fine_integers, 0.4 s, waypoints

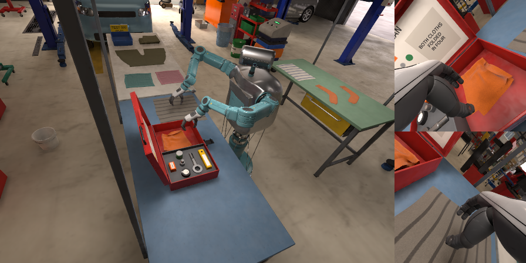R 533 -238 111, 0 0 -100, 100 -3 0, 52, tips 15 13 124, 21 80 125, 4 80 125. L 546 101 156, 0 0 -100, -100 4 0, 52, tips 15 -14 124, 21 -80 125, 4 -80 126. Base. Camera 918 991 1030, -32 -66 -68, -93 36 9
53315,-23815,11084,22554,21823,-11,5214,1496,1313,12450,2131,8033,12548,427,8021,12488,54639,10074,15595,-21814,22593,6,5181,1480,-1362,12426,2097,-8044,12521,406,-8043,12556,0,0,0

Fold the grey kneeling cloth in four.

53302,-23875,11065,22557,21825,-3,5190,1528,1309,12484,2147,8087,12546,431,8014,12491,54630,10009,15612,-21808,22585,15,5177,1487,-1372,12428,2083,-8057,12588,378,-8114,12516,-2582,-11408,-1
